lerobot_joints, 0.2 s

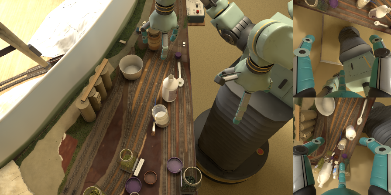R joints -15 122 50 108 -95 124 64, 354 -347 1282, 13 4 -99, -42 91 -2, 99, tips 0 -58 147, 49 29 146, -49 29 146. L joints 140 9 -91 78 -92 134 -64, 366 -7 1357, 0 0 -100, 0 -100 0, 142, tips 0 82 147, 71 -41 147, -71 -41 147. Torso joints 394. Camera 801 89 2031, -31 -37 -88, -73 69 -3
{"right_j1.pos": -14.6, "right_j2.pos": 122.0, "right_j3.pos": 50.3, "right_j4.pos": 108.3, "right_j5.pos": -95.2, "right_j6.pos": 123.6, "right_j7.pos": 64.4, "right_grip.pos": 70, "right_thumb_x.pos": 0.0, "right_thumb_y.pos": -58.4, "right_thumb_z.pos": 146.9, "right_index_x.pos": 49.4, "right_index_y.pos": 28.8, "right_index_z.pos": 146.4, "right_middle_x.pos": -49.4, "right_middle_y.pos": 28.8, "right_middle_z.pos": 146.4, "left_j1.pos": 140.0, "left_j2.pos": 9.0, "left_j3.pos": -90.8, "left_j4.pos": 77.6, "left_j5.pos": -91.7, "left_j6.pos": 133.9, "left_j7.pos": -64.3, "left_grip.pos": 100, "left_thumb_x.pos": 0.0, "left_thumb_y.pos": 82.0, "left_thumb_z.pos": 146.6, "left_index_x.pos": 71.1, "left_index_y.pos": -41.0, "left_index_z.pos": 146.5, "left_middle_x.pos": -71.1, "left_middle_y.pos": -41.0, "left_middle_z.pos": 146.5, "t1.pos": 393.9}

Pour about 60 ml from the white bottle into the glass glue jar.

{"right_j1.pos": -18.2, "right_j2.pos": 117.9, "right_j3.pos": 55.5, "right_j4.pos": 117.1, "right_j5.pos": -93.3, "right_j6.pos": 116.2, "right_j7.pos": 64.5, "right_grip.pos": 68, "right_thumb_x.pos": 0.0, "right_thumb_y.pos": -56.4, "right_thumb_z.pos": 146.9, "right_index_x.pos": 48.6, "right_index_y.pos": 28.5, "right_index_z.pos": 146.7, "right_middle_x.pos": -48.6, "right_middle_y.pos": 28.5, "right_middle_z.pos": 146.7, "left_j1.pos": 140.1, "left_j2.pos": 9.1, "left_j3.pos": -90.9, "left_j4.pos": 77.5, "left_j5.pos": -91.6, "left_j6.pos": 134.0, "left_j7.pos": -64.5, "left_grip.pos": 100, "left_thumb_x.pos": 0.0, "left_thumb_y.pos": 82.0, "left_thumb_z.pos": 146.6, "left_index_x.pos": 71.1, "left_index_y.pos": -41.0, "left_index_z.pos": 146.5, "left_middle_x.pos": -71.1, "left_middle_y.pos": -41.0, "left_middle_z.pos": 146.5, "t1.pos": 393.2}
